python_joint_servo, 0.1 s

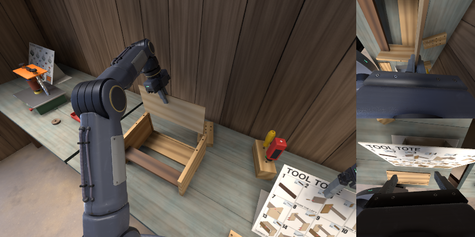R joints 17 5 12 98 -21 77 1, 391 -320 311, -1 0 -100, -1 -100 0, 100. L joints 6 38 -10 48 7 91 68, 585 312 329, 6 -35 -94, 99 -13 11, 4. Torso joints 504. Base. Head 23 42. Camera 50 32 765, 68 29 -67, 38 -92 0
right.servo_j([0.289, 0.082, 0.213, 1.719, -0.375, 1.338, 0.016])
right.gripper.move(0.100)
left.servo_j([0.102, 0.659, -0.175, 0.833, 0.126, 1.594, 1.183])
left.gripper.move(0.004)
torso.move(0.504)
base.move(0.000, 0.000, 0.000)
head.move(0.395, 0.734)

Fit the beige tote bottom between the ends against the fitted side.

left.servo_j([0.091, 0.657, -0.180, 0.865, 0.116, 1.558, 1.184])
left.gripper.move(0.000)
